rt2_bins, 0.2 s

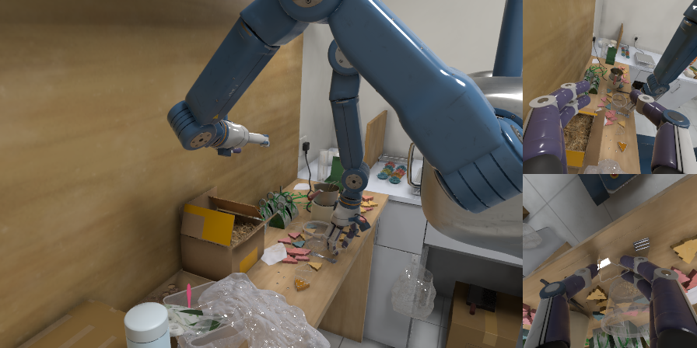R 389 -215 23, 14 -8 -99, 46 89 -1, 30, tips 0 -24 145, 12 22 147, -12 23 146. L 562 7 361, 0 -93 -38, -98 -7 18, 56, tips 0 37 146, 12 -36 147, -12 -36 146. Camera 125 786 607, 44 -83 -34, -89 -47 1

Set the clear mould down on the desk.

0 128 128 127 128 128 128 225 128 128 128 128 128 128 128 128 128 128 128 128 128 128 128 142 128 128 128 128 128 128 128 128 128
